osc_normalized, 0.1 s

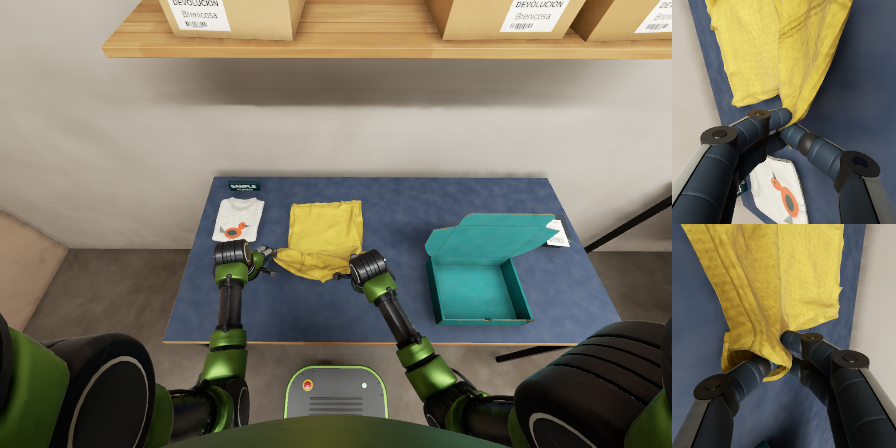R 481 -66 130, 70 7 -71, 71 7 70, 0, tips 0 -7 147, 12 6 148, -12 4 148. L 514 223 114, 63 -30 -71, -64 30 -70, 0, tips 0 6 143, 12 -2 146, -12 -3 146. Base. Head 0 58. Camera 101 1 980, 53 0 -85, 0 -100 0

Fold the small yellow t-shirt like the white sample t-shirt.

[-0.054, 0.001, -0.045, -0.005, 0.039, -0.005, 1.00, 0.000, 0.000, 0.000, 0.000, 0.000, 0.000, 0.000, 0.000, 0.000, -0.052, 0.001, -0.040, 0.015, 0.027, 0.000, 1.00, 0.000, 0.000, 0.000, 0.000, 0.000, 0.000, 0.000, 0.000, 0.000, 0.000, 0.000, 0.000, 0.000, 0.000]
